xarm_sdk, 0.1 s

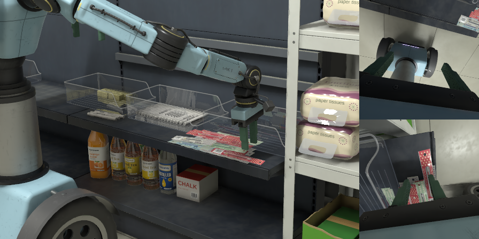R 445 -557 53, 7 -2 -100, -99 -9 -7, 42. L 288 -50 355, 0 0 -100, 0 -100 0, 110. Camera -956 -1504 678, 72 62 -31, 65 -76 -3
right.set_servo_cartesian([445.3, -556.6, 53.1, -175.9, -1.6, -85.1])
right.set_gripper_position(322)
left.set_servo_cartesian([287.5, -50.2, 355.0, -180.0, 0.0, 0.0])
left.set_gripper_position(850)

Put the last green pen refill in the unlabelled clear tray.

right.set_servo_cartesian([452.1, -557.9, 41.1, -175.6, -2.0, -84.6])
